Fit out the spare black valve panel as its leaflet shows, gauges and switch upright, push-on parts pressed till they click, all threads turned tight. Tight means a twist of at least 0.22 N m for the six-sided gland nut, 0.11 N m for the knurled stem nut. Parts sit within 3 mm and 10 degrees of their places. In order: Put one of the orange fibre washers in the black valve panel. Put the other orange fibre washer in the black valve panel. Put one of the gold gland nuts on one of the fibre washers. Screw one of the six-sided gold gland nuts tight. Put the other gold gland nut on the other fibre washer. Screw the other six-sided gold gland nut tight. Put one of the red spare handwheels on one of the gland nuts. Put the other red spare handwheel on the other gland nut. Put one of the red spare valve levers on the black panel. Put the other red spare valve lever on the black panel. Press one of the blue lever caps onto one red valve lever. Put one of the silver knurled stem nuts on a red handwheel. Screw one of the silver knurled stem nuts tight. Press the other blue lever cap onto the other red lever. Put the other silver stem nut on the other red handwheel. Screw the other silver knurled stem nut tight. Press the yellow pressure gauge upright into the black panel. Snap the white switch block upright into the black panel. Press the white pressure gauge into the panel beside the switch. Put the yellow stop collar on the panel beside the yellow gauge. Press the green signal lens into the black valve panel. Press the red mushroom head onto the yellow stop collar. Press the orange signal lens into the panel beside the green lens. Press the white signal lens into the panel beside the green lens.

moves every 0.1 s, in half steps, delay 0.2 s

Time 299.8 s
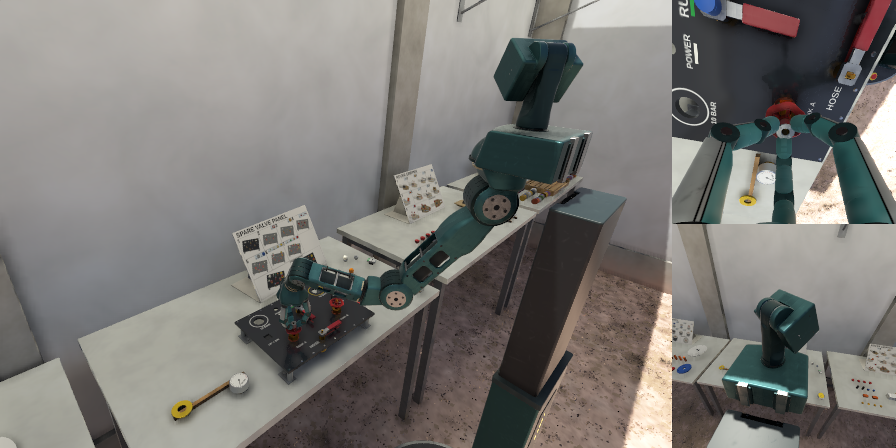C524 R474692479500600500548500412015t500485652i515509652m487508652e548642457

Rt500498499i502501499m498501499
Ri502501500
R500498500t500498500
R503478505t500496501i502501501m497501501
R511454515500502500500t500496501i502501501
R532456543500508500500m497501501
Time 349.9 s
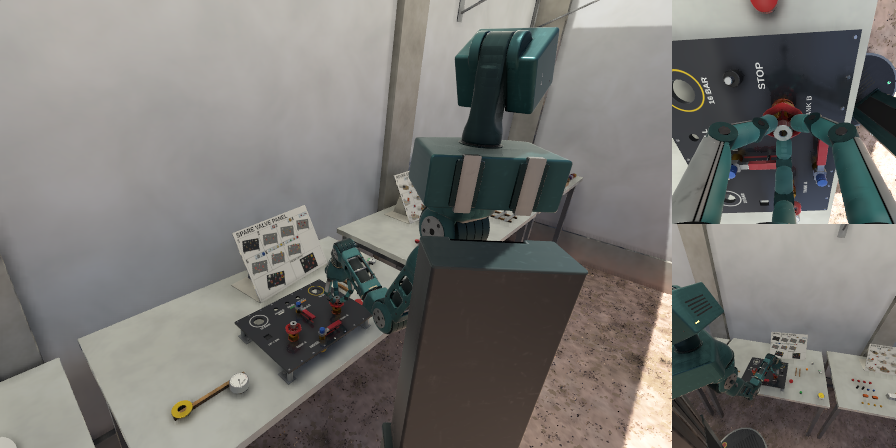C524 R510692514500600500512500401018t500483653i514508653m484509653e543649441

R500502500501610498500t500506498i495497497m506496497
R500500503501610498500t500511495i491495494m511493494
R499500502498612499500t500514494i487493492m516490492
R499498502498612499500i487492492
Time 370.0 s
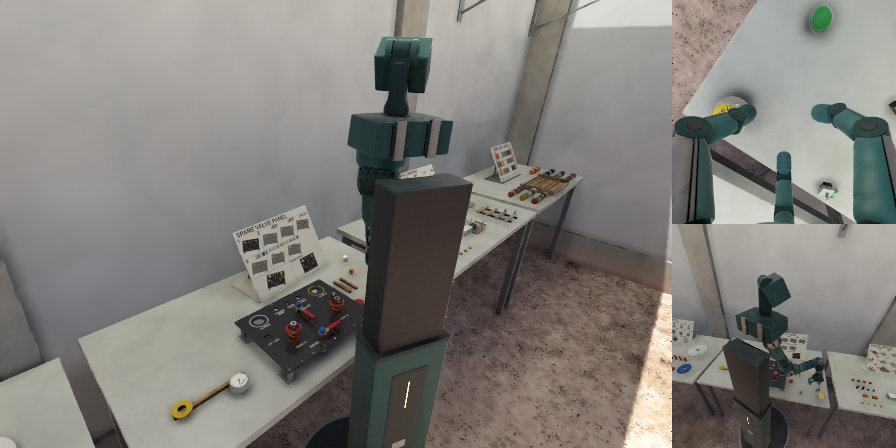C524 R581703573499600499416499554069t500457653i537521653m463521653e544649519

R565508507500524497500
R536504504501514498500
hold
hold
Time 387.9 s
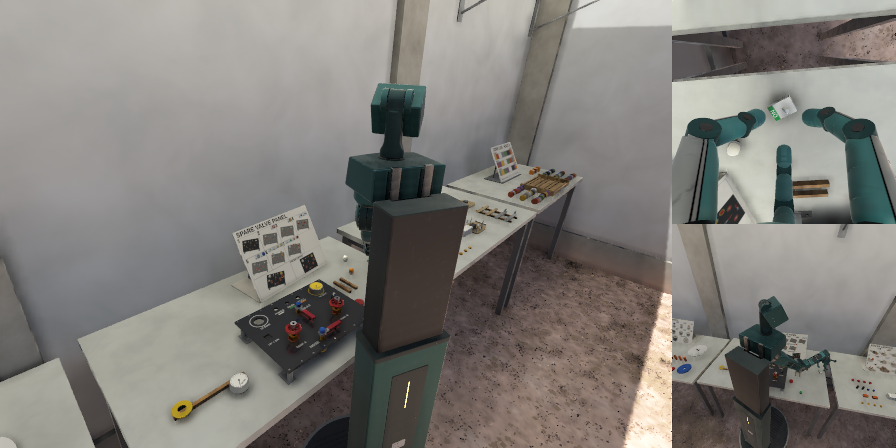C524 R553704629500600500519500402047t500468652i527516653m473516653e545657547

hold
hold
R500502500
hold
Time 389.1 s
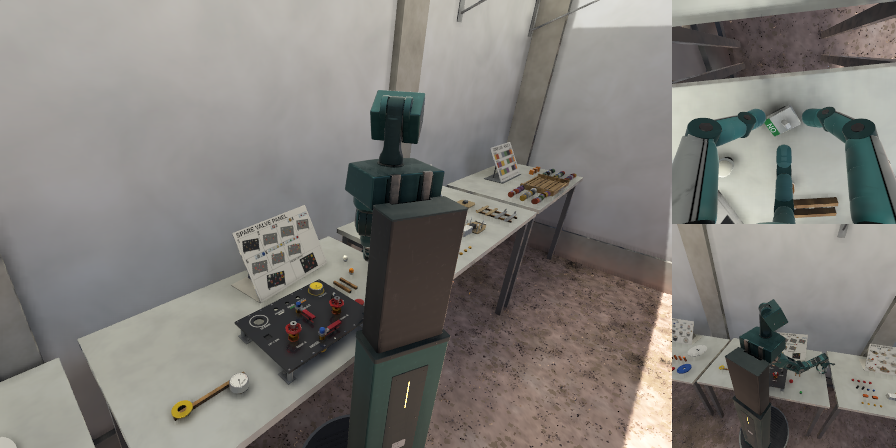C524 R553715628500600500517500402047t500468652i527516653m473516653e544660546

R500512500t500505500
R500506500t500505500i495497500m505497500
R500502500t500505500i495497500m505497500
R500502500t500505500i495497500m505497500
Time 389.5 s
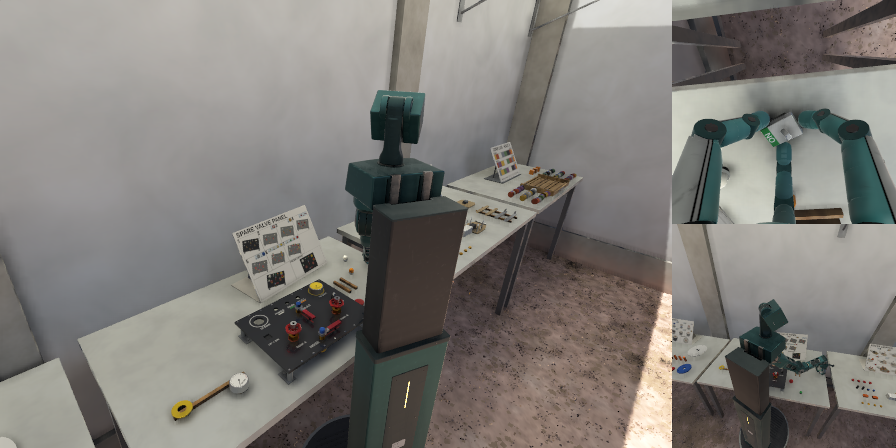C524 R553718628500600500517500401035t500474652i522513653m478513653e544661546

Rt500502499i497498498m503498498
Rt500505498i492495496m508495496
Rt500509495i487493493m513493493
R500502500t500511495i486492493m514492493
hold
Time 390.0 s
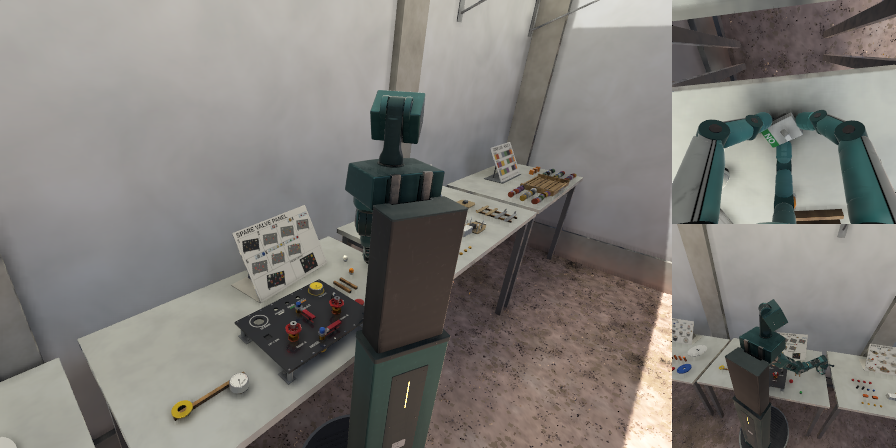C524 R553718628500600500517500401030t500476652i520511652m480511652e544661546

hold
R500484500i488493494
R500468500
R500462500
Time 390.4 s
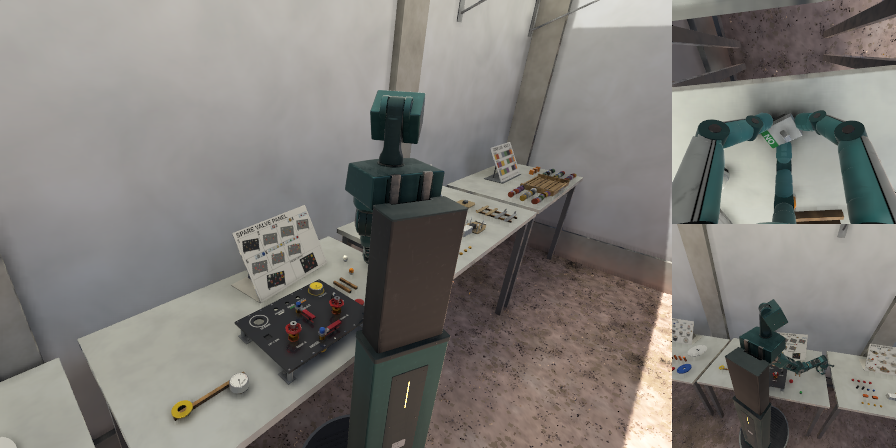C524 R553717628500600500517500401029t500477652i519511652m480511652e544661546

R500468500
R500482500
R500494500
R500500500498500499500
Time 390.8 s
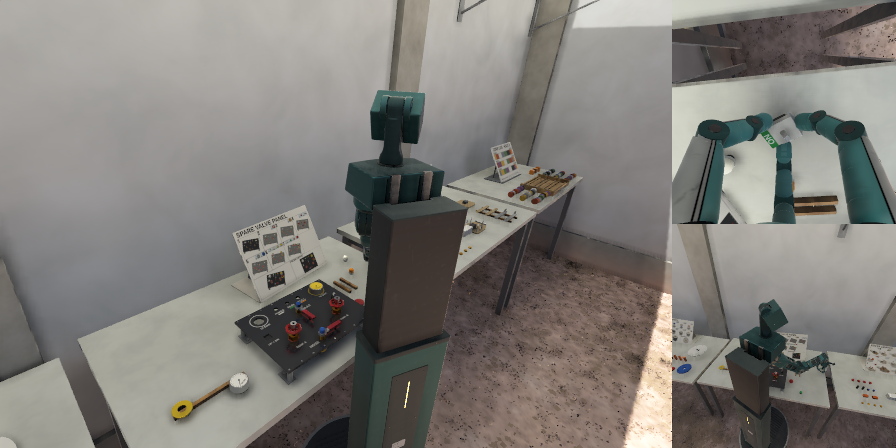C524 R553711628500600500517500401029t500477652i519511652m480511652e544660546

hold
hold
hold
B496500494
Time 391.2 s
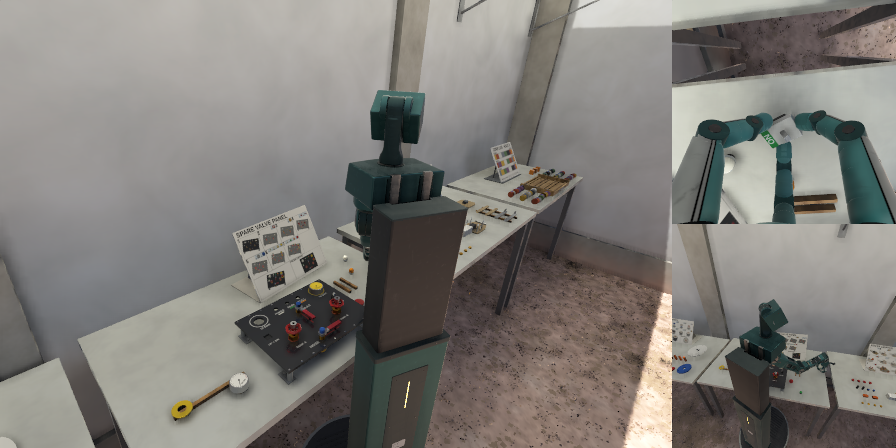C524 R553711628500600500517500401029t500477652i519511652m480511652e544660546

B488500484
B479501471
B471501458
R505494494 B464502448
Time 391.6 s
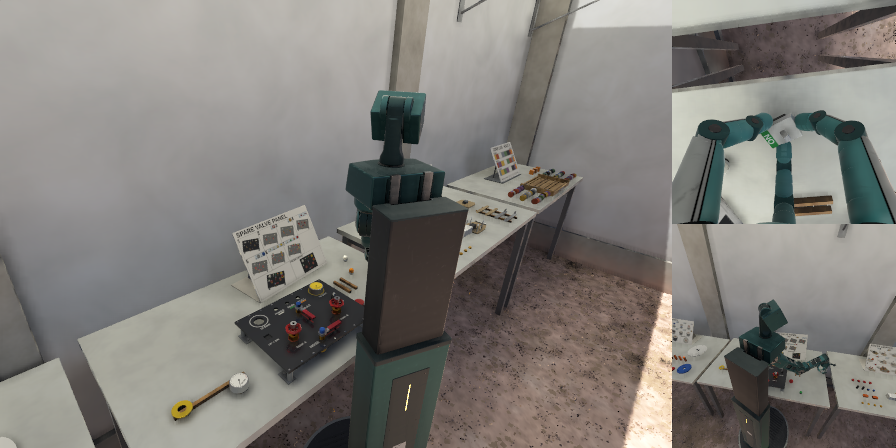C524 R558712626501600499515499401029t500477652i519511652m480511652e546660545

R504496495 B457502439
R503498497 B452503432
B447504426
R501498498 B444504422
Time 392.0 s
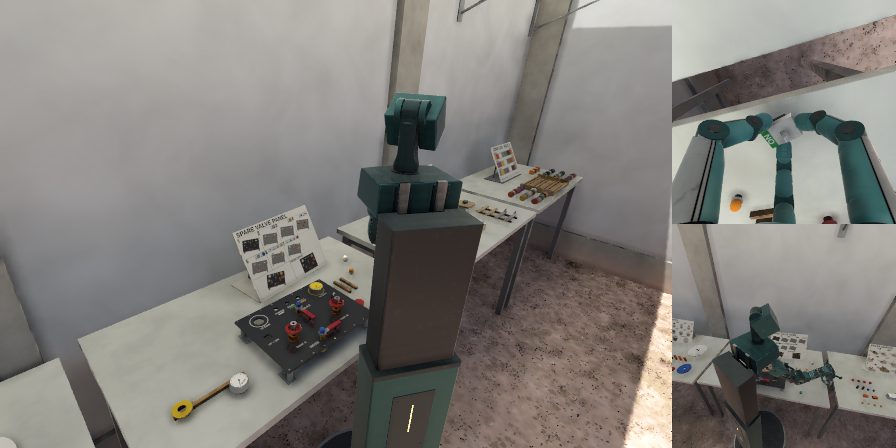C524 R594711601500600499496499400029t500477652i519511652m480511652e568660523

B442505420
R500498497 B442505420
B443505422
B445504426
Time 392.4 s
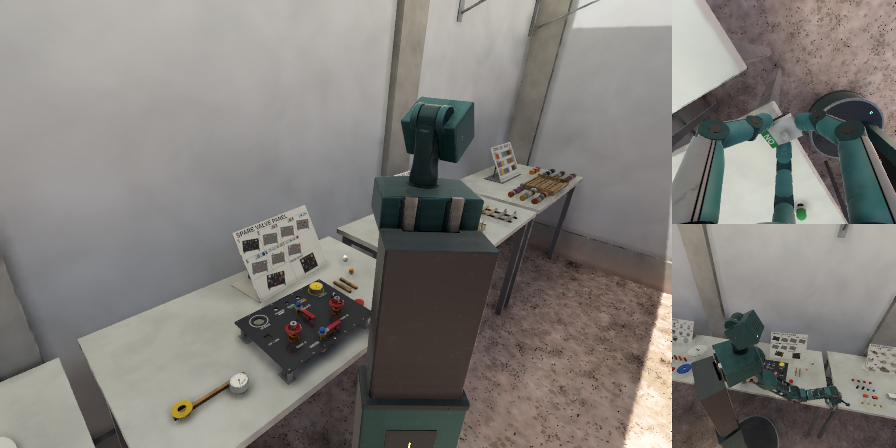C524 R632711562500600500473500404029t500477652i519511652m480511652e588660492

B448504430
Ri488493495m513491494 B453503436
Rm513491494 B459503444
R497500503m513491494 B466502454
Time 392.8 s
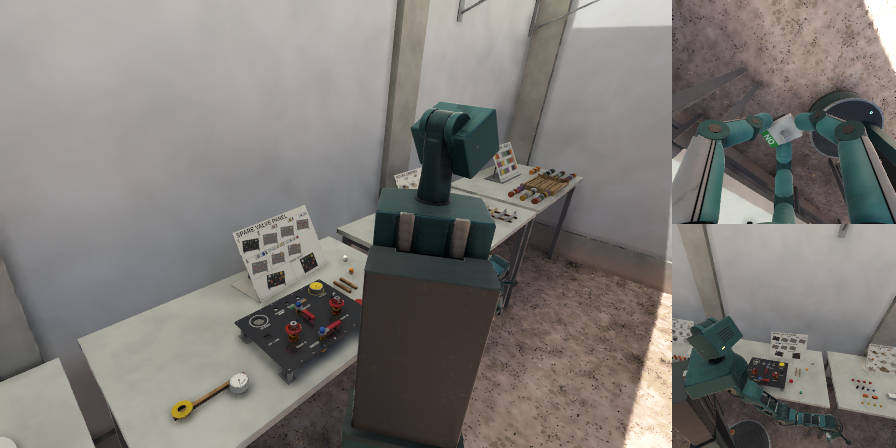C524 R656711519500600500453500412029t500477652i519511652m480511652e599660460

R498500506m513491493 B473502465
Rm513491493 B481501477
R499502507m513491493 B490501487
R498502506m512491493
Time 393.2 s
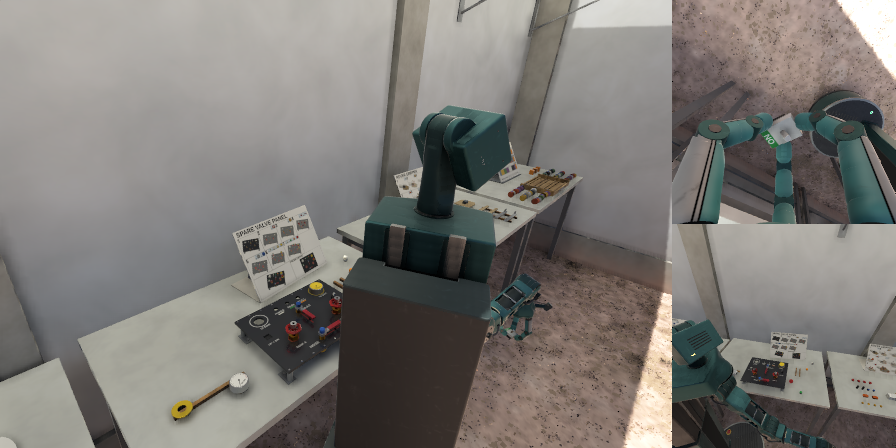C524 R665711495500600500444500417029t500477652i519511652m481511652e601660445

Rm512491493
Rm512491494
Rm512491494
Rm512491494
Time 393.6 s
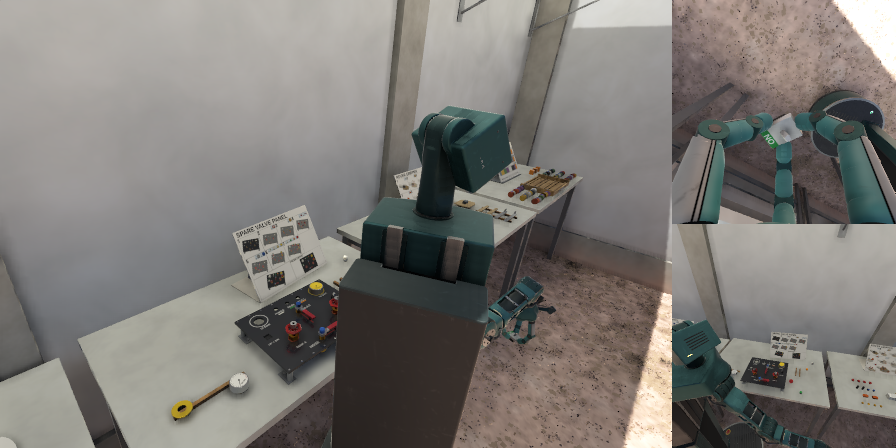C524 R665711494500600499443499418029t500477652i519511652m481511652e601660442

Rm512491494
Rm512491494
Rm512491494
Rm512491494
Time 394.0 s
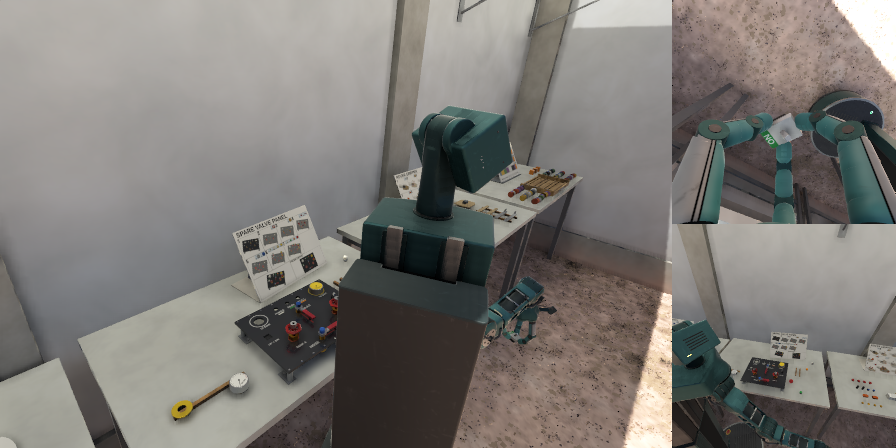C524 R665711493500600500443500418029t500477652i519511652m481511652e601660442

Rm512491494
R494498498500496500500m512491494 B500500500
R469494497500476500500m512491494
R440490497500456500500m512491494
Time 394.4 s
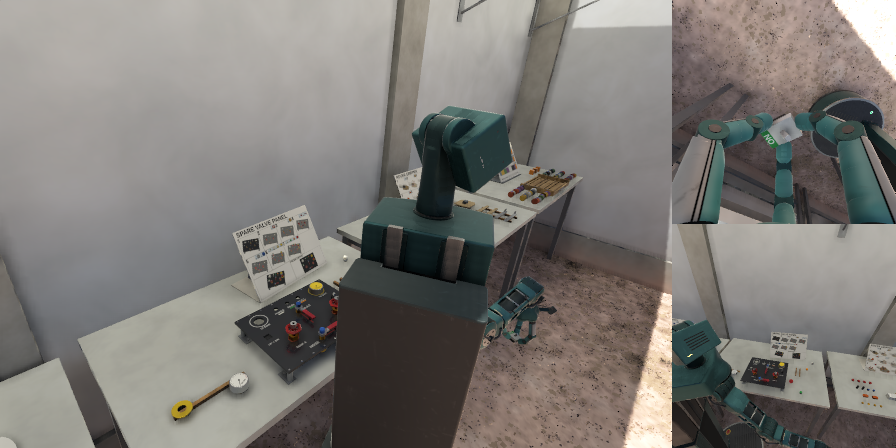C524 R665711493500600500443500418029t500477652i519511652m481511652e601660441

R422488497500440500500m512491494
R413486495500434500500m512491494
R414486493499432502500m512490494
R414486493499432502500m512490494
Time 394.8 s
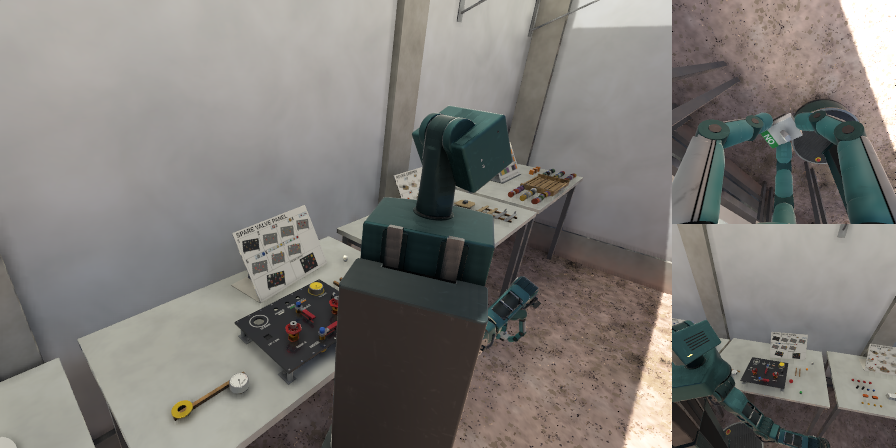C524 R650708492501600500480500402029t500477652i519511652m481511652e594668438

R416486495500432503500m512490494
R414488496500430503500m512490494
R416488495499430502500m512490494
R414486493500434500500m512490494
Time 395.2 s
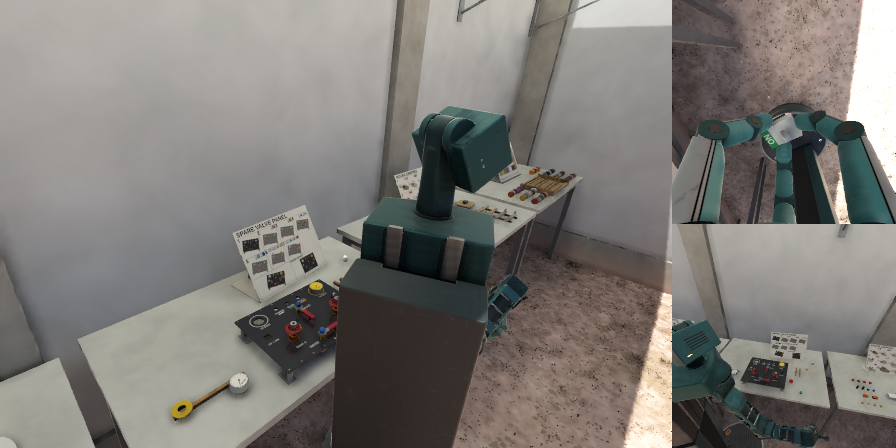C524 R632705491501600501529500404029t500477652i519511652m480511652e588672436

R407486493515442492500m512490494
R396486491533448483500m512490494
R392486488538452477500i489493495m512490494
R395486488534452471500i491494495m512490494
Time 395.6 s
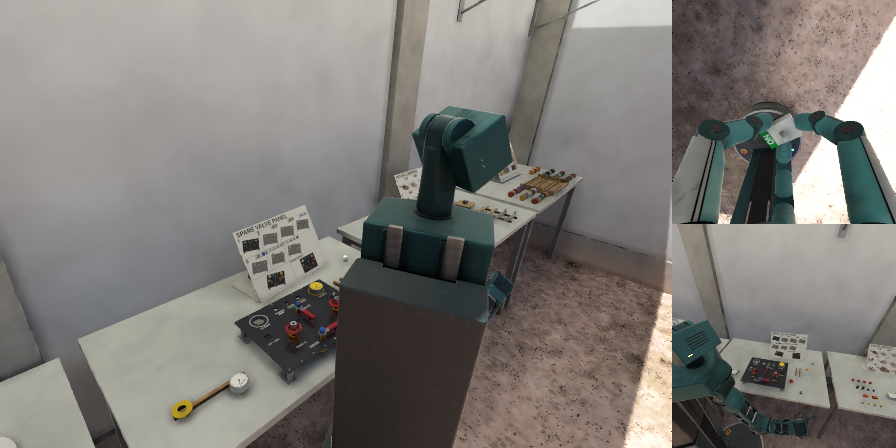C524 R613702490507599513567505426028t500477652i518510652m481511652e578679431

R403488492527450465500m512490494
R411490494522450461500m512490494
R420490493516452459500i491494496m512489494
R428492492513452456500i491494496m512489494
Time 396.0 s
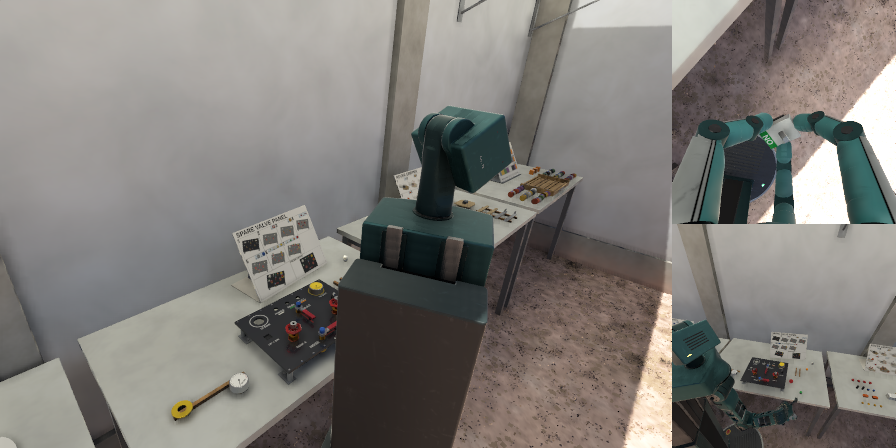C524 R592699489522589539590497456028t500477652i518510651m481511652e560685418

R433492493512450455500i491494496m512489494
R435492493510450456500i491494496m512489494
R438492493507450457500i491494496m512489494
R440494494506448461500i491494496m512489493
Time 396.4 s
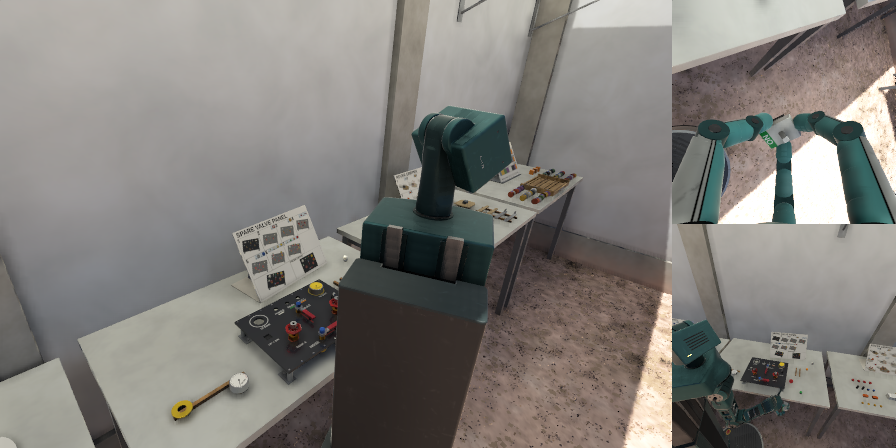C524 R578697487532576557594469488028t500477652i518510652m481511652e550687406

R441494495512444471500i491494496m512489493
R443496497515440482500i491494496m512489493
R446496496518438484500i491494496m511489493
R447494498521438481500t500511496i491494496m511489493
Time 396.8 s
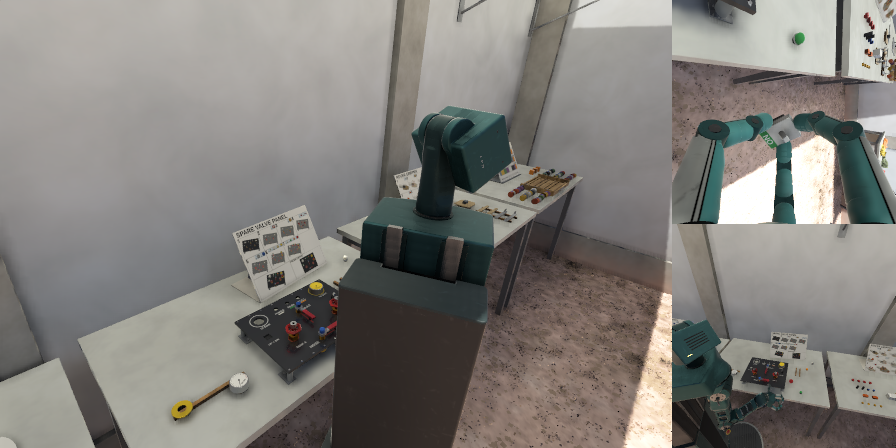C524 R565695487521563574582448521028t500477652i518510652m481511652e546686397

R442494501519440477500i491494496m511489493
R439494504517442473500i491494496m511489494
R446494505518442469500i492494496m511489494
R457494501518444466500i492494496m511488493
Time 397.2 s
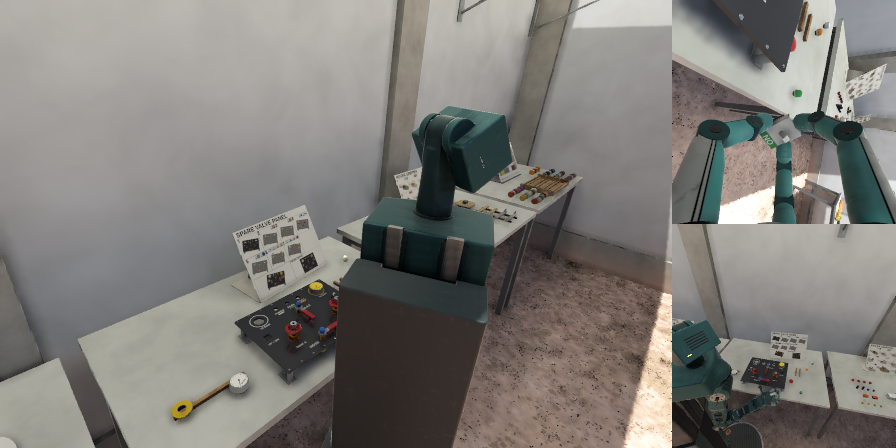C524 R554694487498552585562433542028t500477652i518510652m481511652e544686393

R467494499520446464500i492494496m512488493
R467494496520446464500i492494496m511488493
R454492493520444470500i492494496m511488493
R438488490521440475500i492494496m511488493
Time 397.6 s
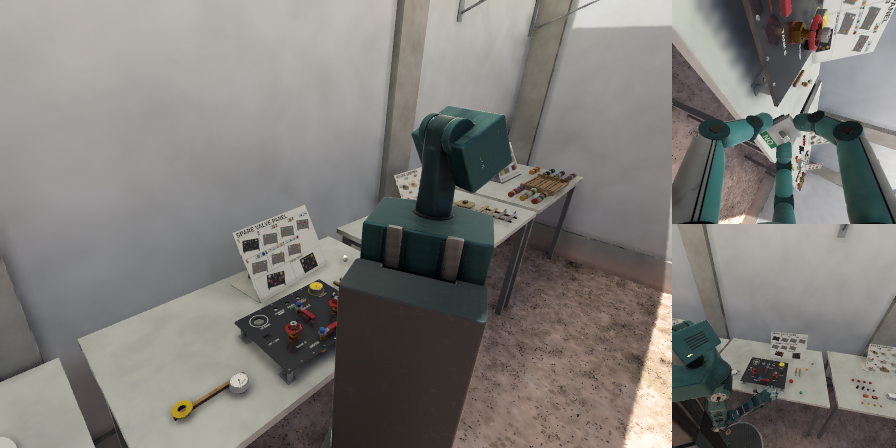C524 R543692487471543586518414548028t500477652i518510652m481511652e545685391

R437488491521440475500t499510496i494496498m509489495
R441490495519442471500t500508497i497497499m508491496
R444490498521444468500m508491496
R445490501523444467500i496497498m508490496
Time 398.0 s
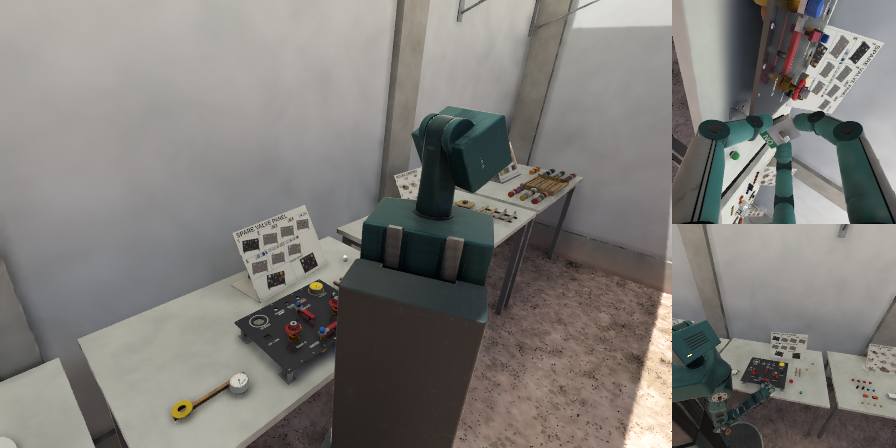C524 R530690485444539573481408535028t500477652i519511652m481511652e548686394

R445488501523446467500i496497498m508490496
R443488499523446467500i496497498m508490495
R443490499524448465500i496497498m508490495
R443490499525450464500i496497498m508490495
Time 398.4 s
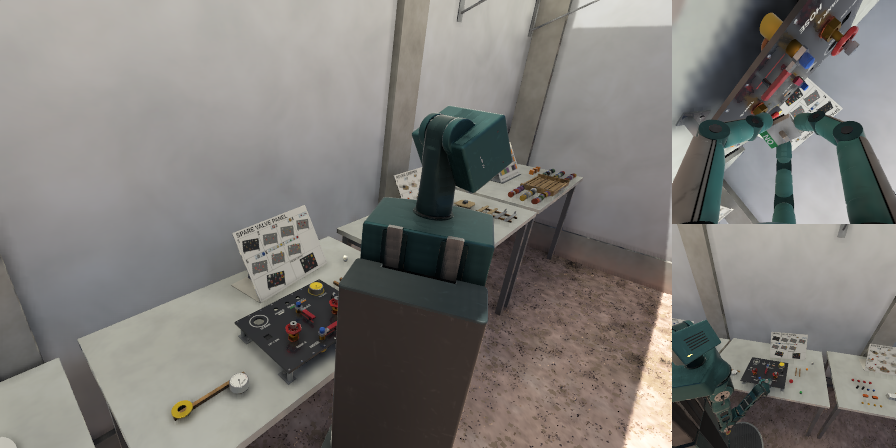C524 R519688484430543557454412510028t500477652i519511652m480511652e550687399

R446488499525452461500i496497498m508490495
R450490500527456458500i496497498m508490495
R462492499527472452500i496497498m508491495
R471492497531488448500t499509496i496496498m509490495
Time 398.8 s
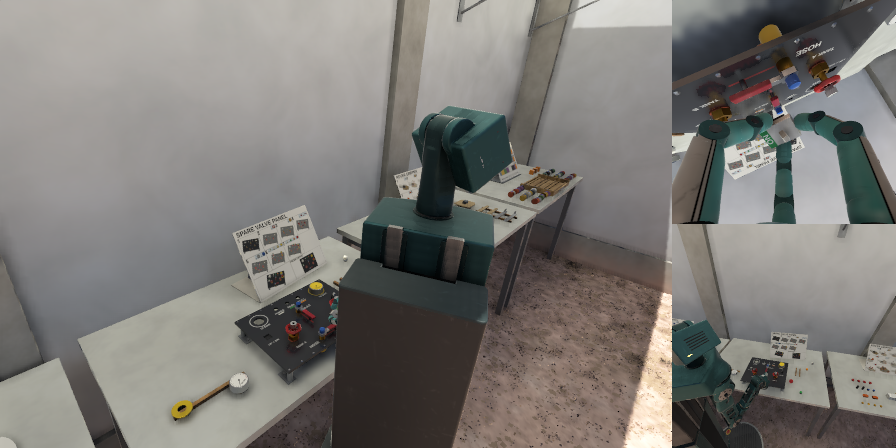C524 R506686484427557538432433469028t500477652i519511652m481511652e549687410

R481490492533502444500i496497498m508491495
R486490491535506443500i496496498m509490495
R480488493529498443500i496497498m508491495
R466488497519486443500i496497498m508490495
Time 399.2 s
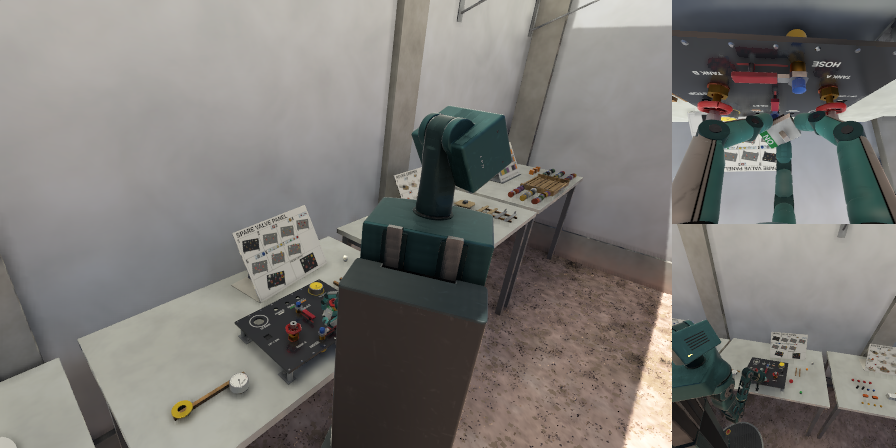C524 R502685482452572550414474456028t500477652i519511652m480511652e545687412

R450488500508478441500i496497498m508490495
R438488500499472442500i496497498m508490495
R422484497491464445500i496497498m508490495
R406482494484458450500i496497498m508490495
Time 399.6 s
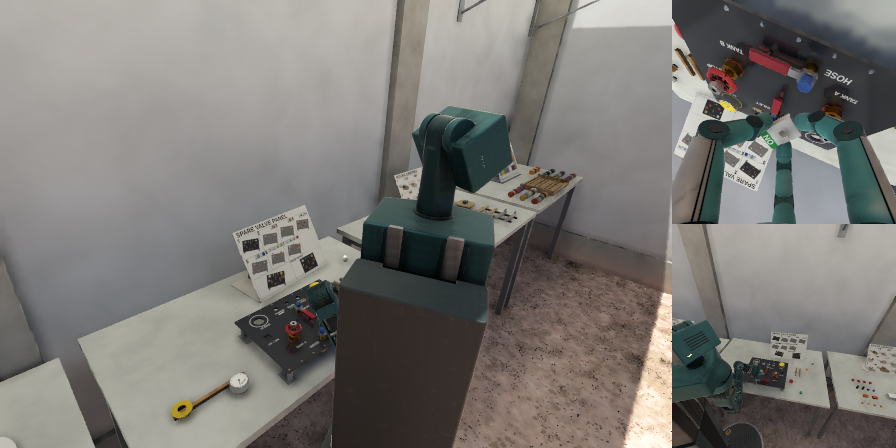C524 R493682482478583552420515442028t500477652i519511652m480511652e531684418

R397482495479454459500i496497498m508490495
R392488495472450468500i496496498m509490495
R396506496462452476500t499510496i494495497m510489494
R403530497456456481500t499511496i492495497m511488494
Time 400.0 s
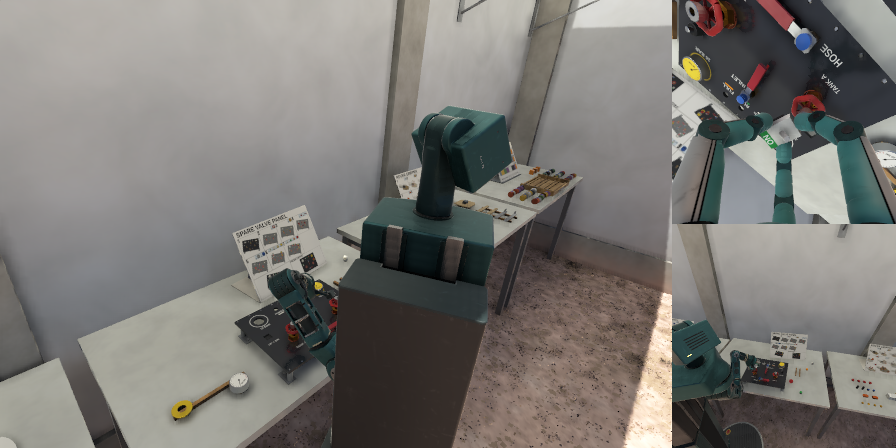C524 R475680480491593537446527420028t500477652i519511652m480511652e515678423

R425562500456470487500t499511495i492494496m512488493
R448584500464484490500t499511495i492494496m512488493
R472584500478492498500t499511495i493495496m512488493
R490570499493496502500i493495497m512488493
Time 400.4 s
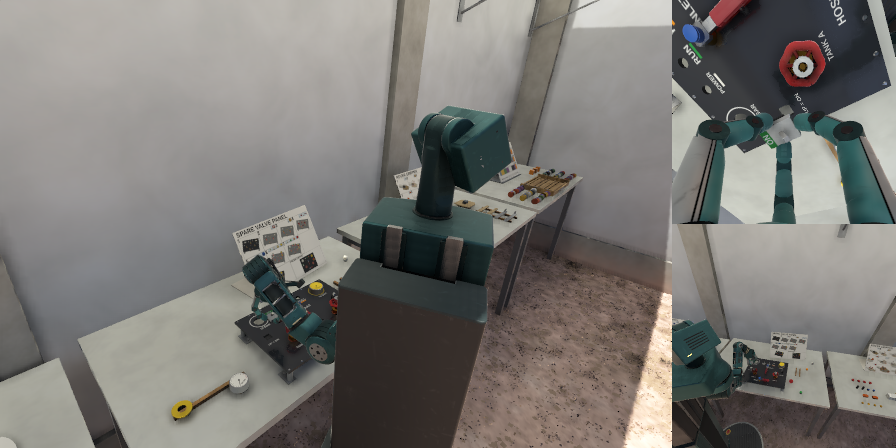C524 R455691479501600503473503404028t500477652i518510652m480511652e501666433

R500540497i493495497m512487493
R501514498500500503500t499509497i495496498m510489494
R500502500t499507498i497497499m508491496
Rt499508497i497497498m508490495
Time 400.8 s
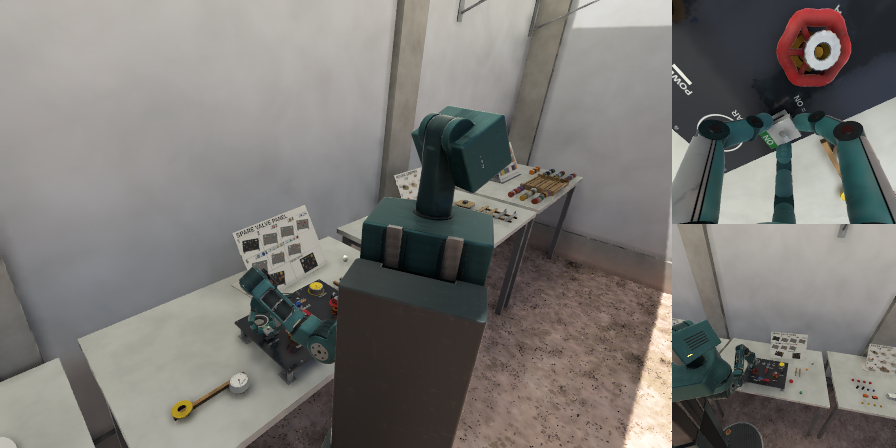C524 R454700478500600500475500403028t500477652i518511652m480511652e503668432

Ri497497498m508490495
Ri497497498m508490495
R501502498i497497498m508491495
R501506498i497497499m508491496
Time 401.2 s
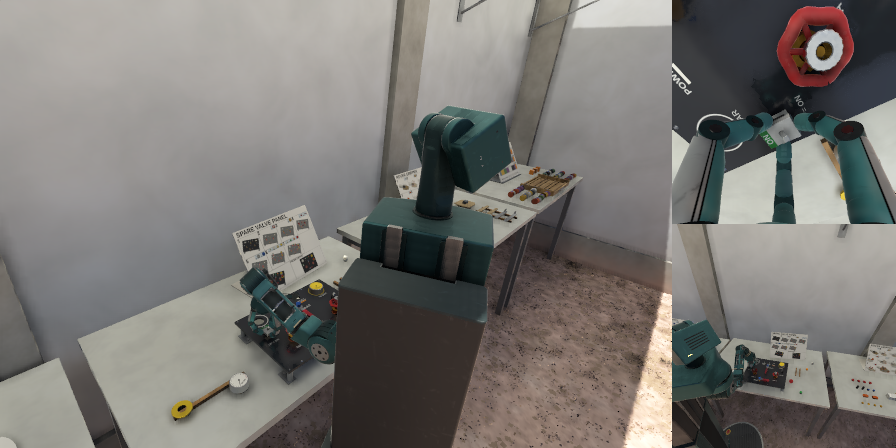C524 R454701479500600500475500403028t500477652i519511652m480511652e503668432

R501510498i497497499m508491496
R501512498i497497499m508491496
R500512500i496497498m508490495
R500512500i496497498m508490495
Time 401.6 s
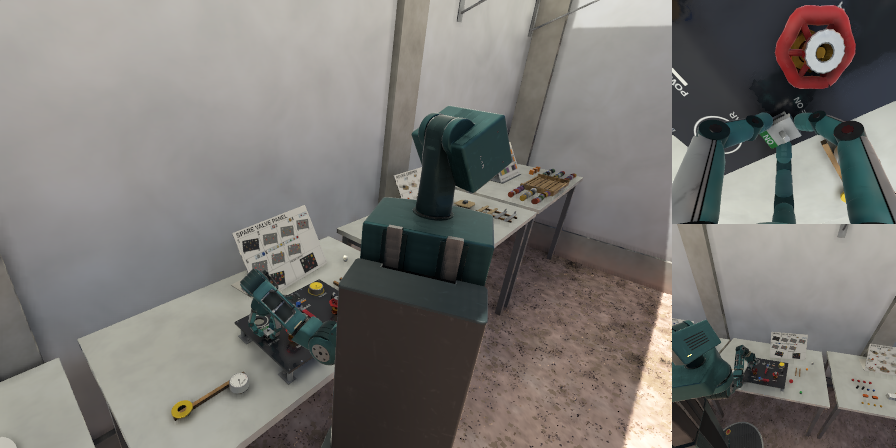C524 R454702478500600500475500403029t500477652i519511652m480511652e503668432

R500512500i496497498m508490495
R500510500i497497499m508490496
R500506500i497497499m508490496
Ri496496498m509490495
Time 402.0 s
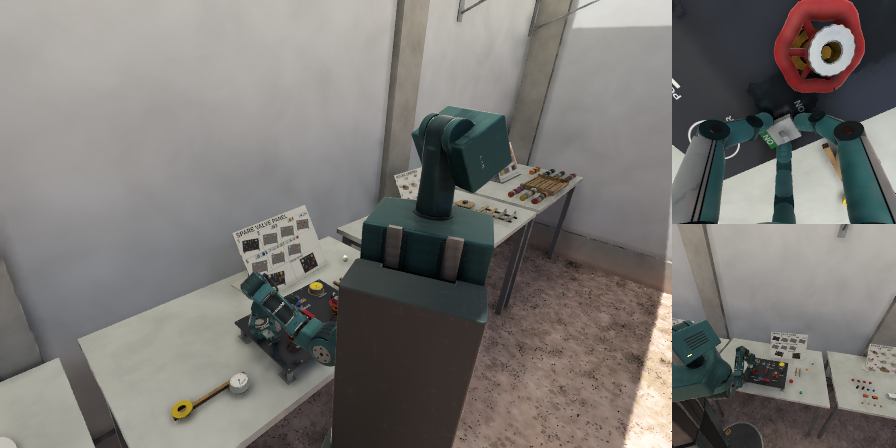C524 R454705478500600500475500403028t500477652i519511652m480511652e504669432

Rt499510496i494495497m510489494
Rt499511495i493495496m511488493
Rt500509496i494495497m510491494
Rt500503499i498498499m504496498
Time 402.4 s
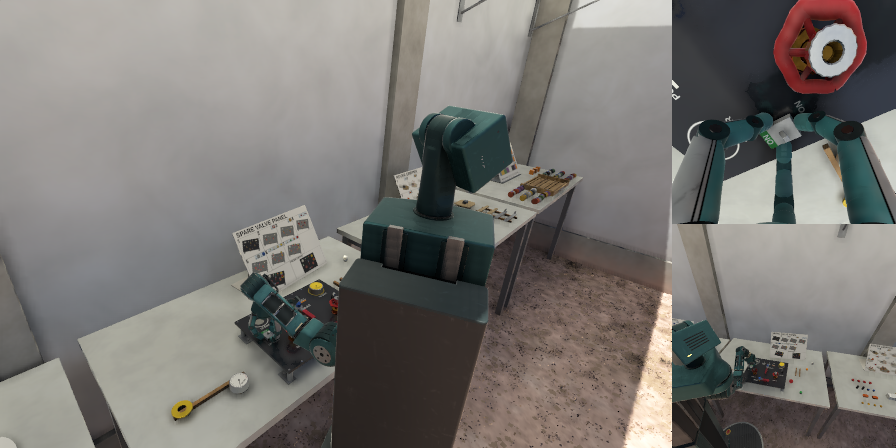C524 R454705478500600500475500403028t500477652i518511652m481511652e504669432

Rt500499500i501500500m499500500
Rt500498500i501501500m499501500
Rt500498500i502501500m498501500
Rt500498500i502501500
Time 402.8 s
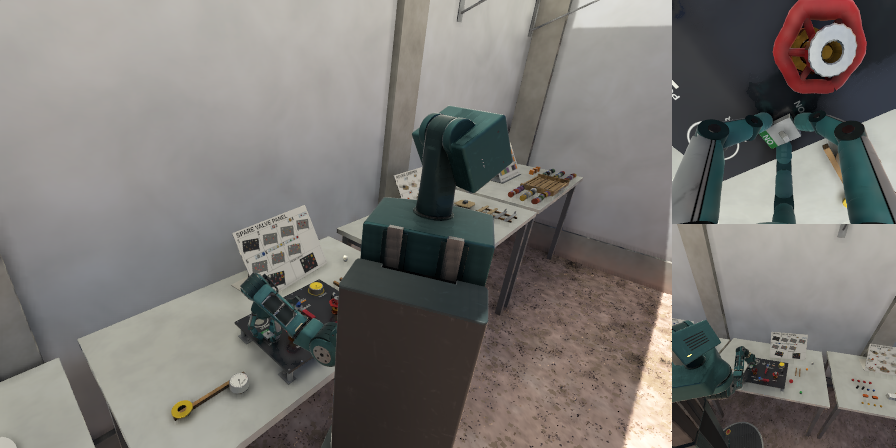C524 R454705478500600500475500403031t500476652i520511652m479512652e504669431

hold
R502492501
R502482501t500497501i500500501m498501501
R497478503t500498501i498499501
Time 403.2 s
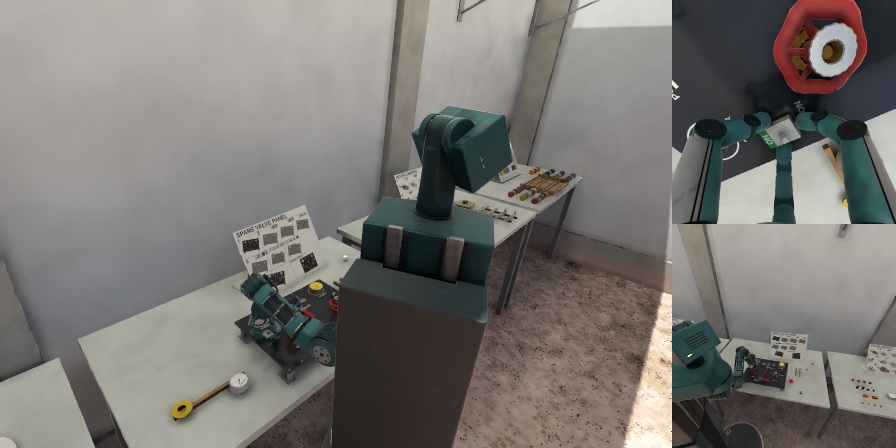C524 R454705478500600500475500403033t500474651i521512651m478512652e504669431

R496484505i497498501
R496492505i496498500
Ri498499500
R500506500t500505499i495497498m506497498
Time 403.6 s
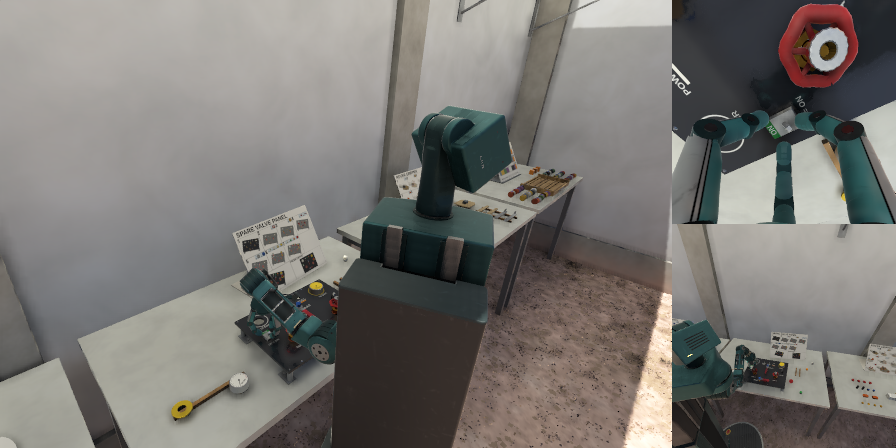C524 R453701479500600500475500403034t500472653i519511653m477513652e503668432

R500514500t500502500i499499500m501499500
R500516500t500505500i498499500m504498500
R500514500t500504500
R500516500t500505500i501501501m503498500
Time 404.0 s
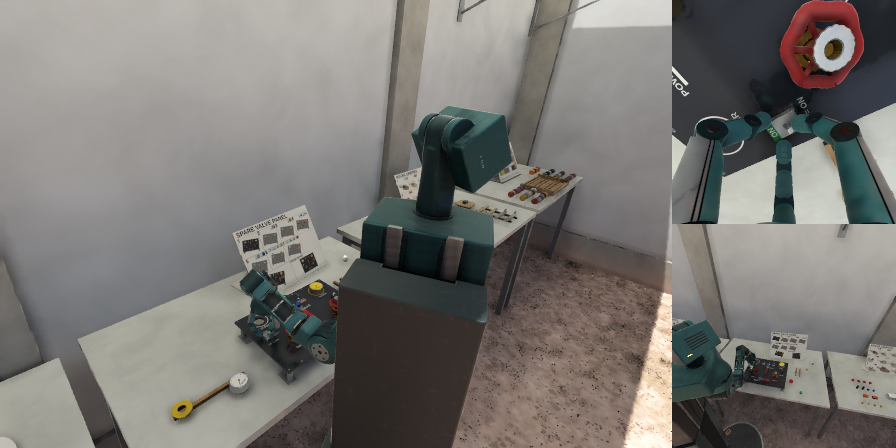C524 R453703479500600500475500403028t500475652i516509652m480512652e503668432

R499518502t500505500m504498500
R497518503t500502499i499499500m503498499
Rt500506497i493496498m509495496
Rt500510495i488493495m514492493
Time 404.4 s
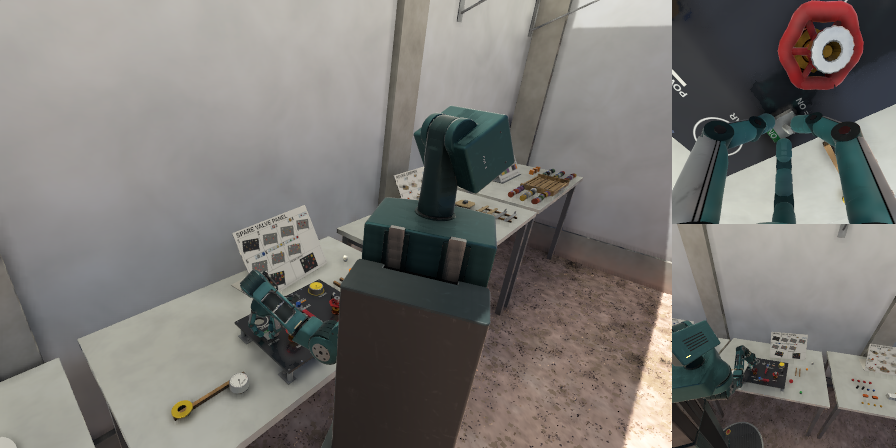C524 R453703479500600500475500403023t500480652i515509650m482511652e503668432

Ri487493495
R499514502
R499496502t500501499i497498499m507496496
R497474500t500487501i511507502m493504499
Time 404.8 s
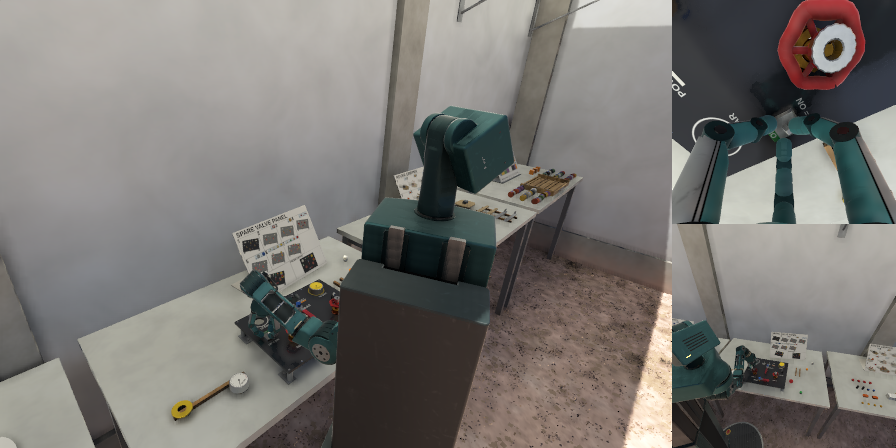C524 R453703479500600500475500403019t500482651i513507649m482510652e503668432

R488452480500494500500t500477502i523513503m482510501
R480444449500486500500t500478502i524514502m480512502
R473466420501478498500t500487500i515509501m486508501
R466488406501474498500
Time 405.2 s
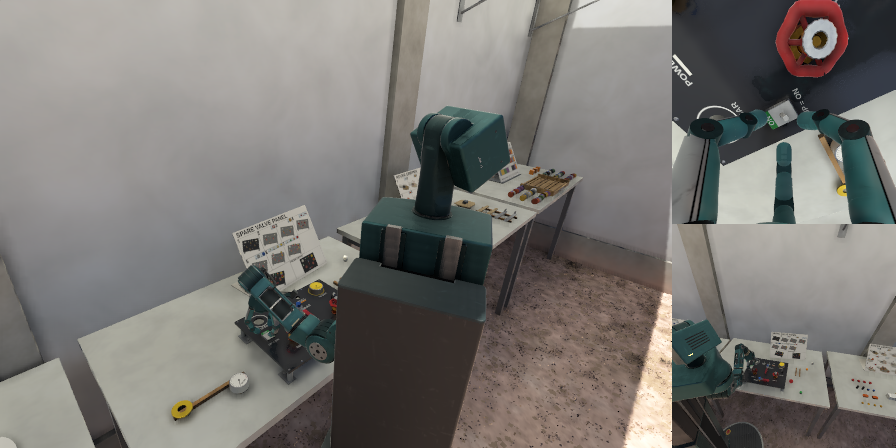C524 R452697476500600499478499402048t500465653i527515652m473516652e502667432

R461506403500472500500
R460512404499472502500
R465526411498472499500
R470538417500476500500
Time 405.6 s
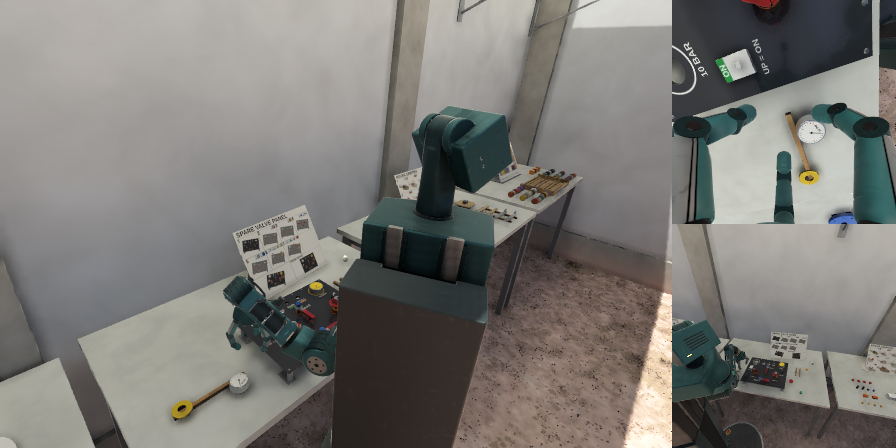C524 R444695456500600500497500400069t500457652i537521652m463521653e499668423

R479546441499484502500
R490546468499490502500
R496532489
hold
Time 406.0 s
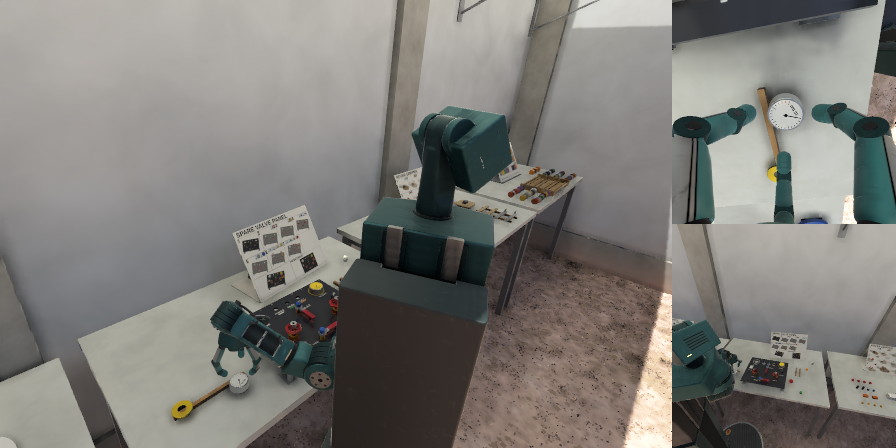C524 R439703441500600500512500401069t500457652i537521652m463521653e500671414

hold
R500500500
hold
R500510500
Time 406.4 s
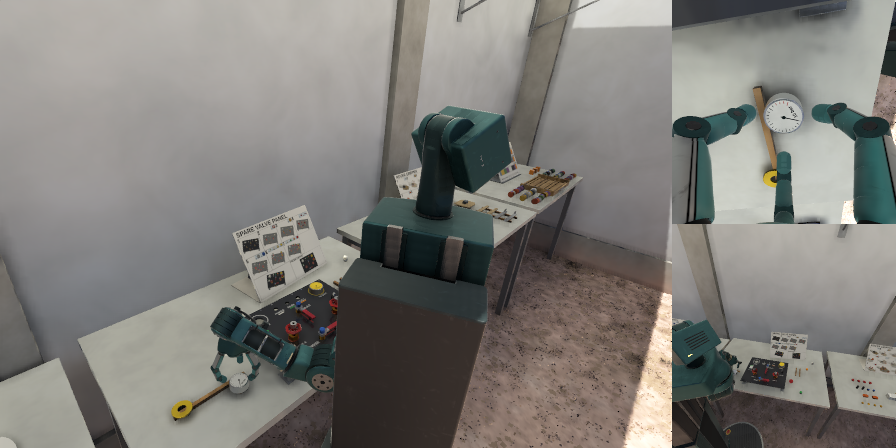C524 R439706441500600500514500401069t500457652i537521652m463521653e502672414

R500520500
R500528500
R500530500
R500530500
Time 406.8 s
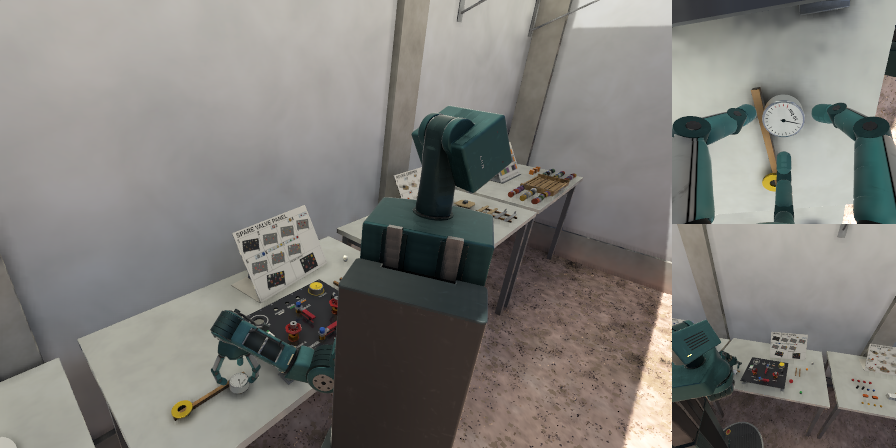C524 R438709441500600500513500401069t500457652i537521652m463521653e503672414

R500524500t500502500i498499500m502499500
R500516500t500505500i496498500m504497500
R500510500
Rt500505500i496498500m505497500
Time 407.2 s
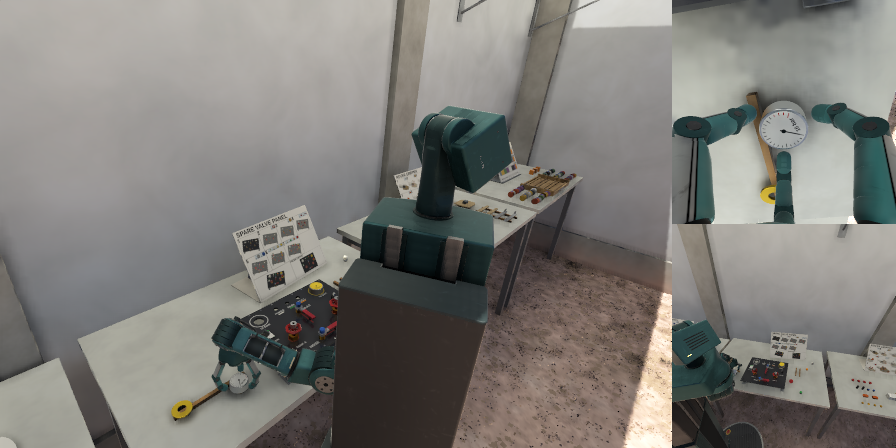C524 R438714441500600500513500401067t500458652i536521652m464521653e504673413

R500504500t500505500i496498500m505497500
Rt500504500i496498500m505497500
R502502501t500504500i496498500m505497500
Rt500499500i496498500m501500500
